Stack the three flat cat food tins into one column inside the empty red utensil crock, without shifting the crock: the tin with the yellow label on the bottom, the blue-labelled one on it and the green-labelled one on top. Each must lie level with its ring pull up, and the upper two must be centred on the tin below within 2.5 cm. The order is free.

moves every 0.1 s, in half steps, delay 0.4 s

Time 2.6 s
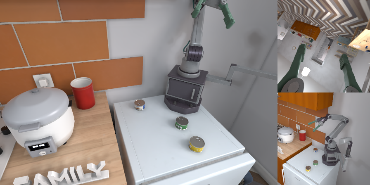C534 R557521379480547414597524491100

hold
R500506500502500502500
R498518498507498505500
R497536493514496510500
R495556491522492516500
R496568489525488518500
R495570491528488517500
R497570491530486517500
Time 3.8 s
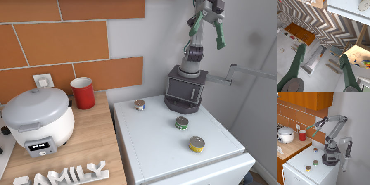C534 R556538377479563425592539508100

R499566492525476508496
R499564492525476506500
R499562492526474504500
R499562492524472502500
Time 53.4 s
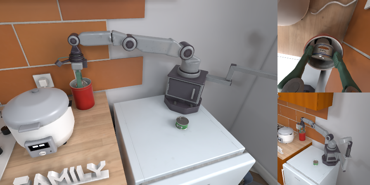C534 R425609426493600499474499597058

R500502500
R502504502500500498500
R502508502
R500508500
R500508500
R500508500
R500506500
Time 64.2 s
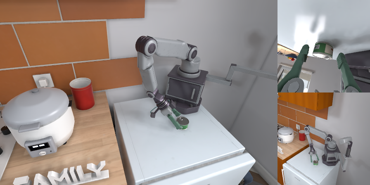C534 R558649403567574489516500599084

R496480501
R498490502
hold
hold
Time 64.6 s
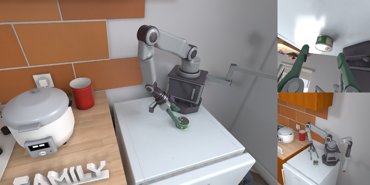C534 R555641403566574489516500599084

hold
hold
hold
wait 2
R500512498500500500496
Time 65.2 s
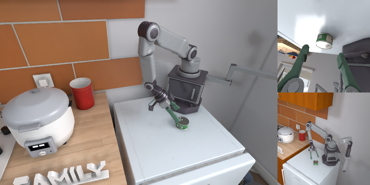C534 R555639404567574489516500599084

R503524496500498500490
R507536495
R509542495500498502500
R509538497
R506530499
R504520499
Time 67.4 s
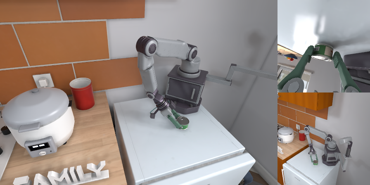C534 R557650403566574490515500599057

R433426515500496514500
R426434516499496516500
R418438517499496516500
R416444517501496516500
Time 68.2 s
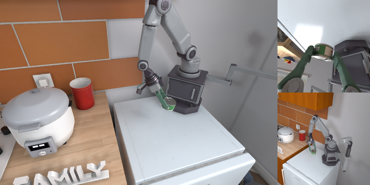C534 R534620407551586491510504599057

R404456517499494518500
R406460517501494520500
R404462519501494520500
R402464516501496520500
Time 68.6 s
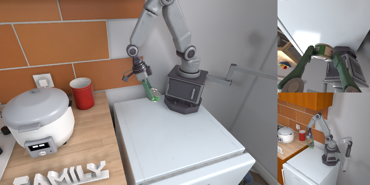C534 R514609411538592493506506600057

R402468516501496520500
R402470516501494520500
R402472516501494518500
R400476518501496518500
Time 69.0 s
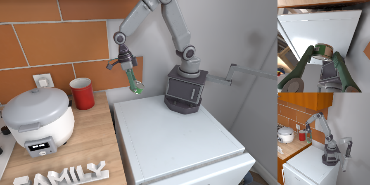C534 R493600415525597494501506600057

R400478516501496518500
R398480516501494518500
R398484516501494518500
R398490516501496518500
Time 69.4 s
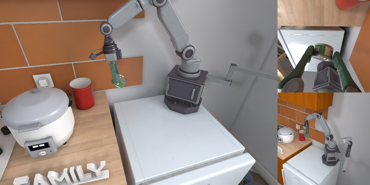C534 R472594418512599495496505600057

R404494515501496516500
R413498512502496514500
R423502510502496512500
R438504506500498510500
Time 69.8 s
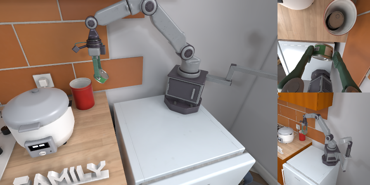C534 R449590422499600496492503600057

R455504505499498508500
R469504503499498506500
R479502503501500504500
R488502502
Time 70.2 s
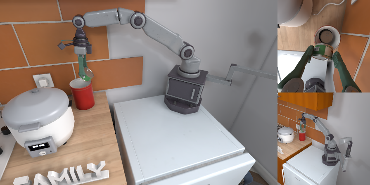C534 R432590425490599498489501599057

hold
hold
hold
hold
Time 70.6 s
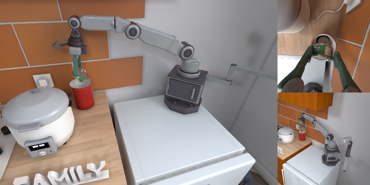C534 R425591426486599498488501599057

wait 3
R500508500
R500518500500500498500
R498532500501500496500
R498544500501500494500
R498548502
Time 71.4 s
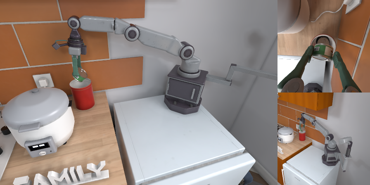C534 R425591426486599498488501599057

R498546502501500496500
R500540500501500496500
R500532500
R500520500500500498500
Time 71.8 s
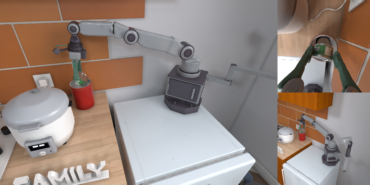C534 R425598426489599498488500599057

R500510500
R500506500
R500502500500500500510
R502500500500500500508
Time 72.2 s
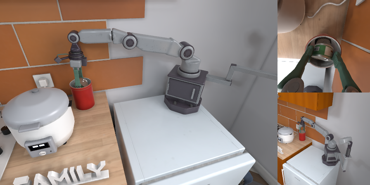C534 R425607426491600499488500599057

hold
R500500500
hold
hold
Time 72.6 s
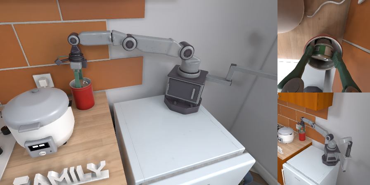C534 R425608426492600499488500599061

hold
R500496500
R500494500
R500492500
R500490500
R500490500
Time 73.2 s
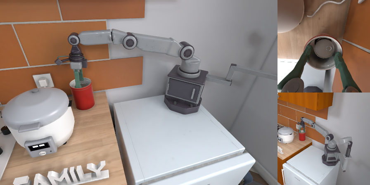C534 R425608426492600499488500599065

R500490500500500502500
R500492500
R500494500
hold
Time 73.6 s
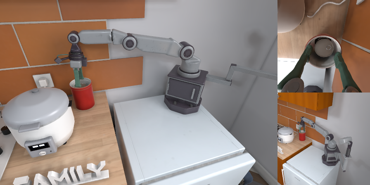C534 R425606426492600499488500599065

hold
R500488500
R500476500500500502500
R502466498499500504500
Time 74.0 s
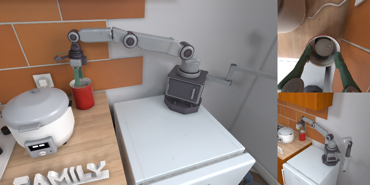C534 R425605426491600499488500599065

R507460495497500506500
R513458492497500508500
R522458491496500510504
R530458489496500512500
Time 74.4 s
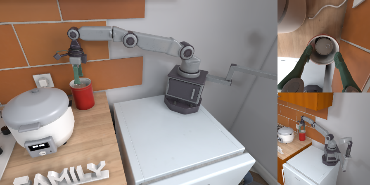C534 R425601426490599498488500599065

R537462484496500512514
R544466479496500513500
R552470478496500513516
R556476479496500513500
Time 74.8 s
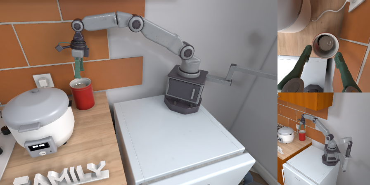C534 R428592424483598496488502599069

R554482479496498512507
R543488483497498508500
R528494488497500504500
R515498492
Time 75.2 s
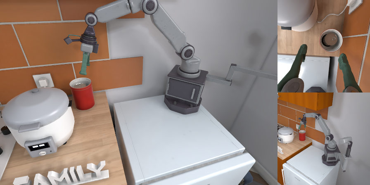C534 R438584420472596493488504599095

hold
hold
hold
hold
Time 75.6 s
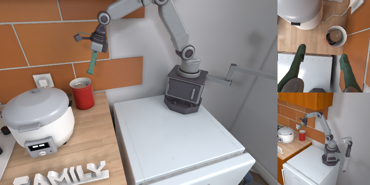C534 R447582416467594490487506599100

hold
hold
hold
hold
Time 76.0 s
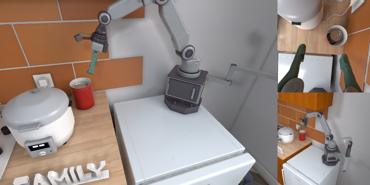C534 R447582416467594490487506599100

hold
hold
hold
hold
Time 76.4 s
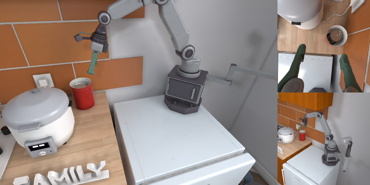C534 R447582416467594490487506599100

done
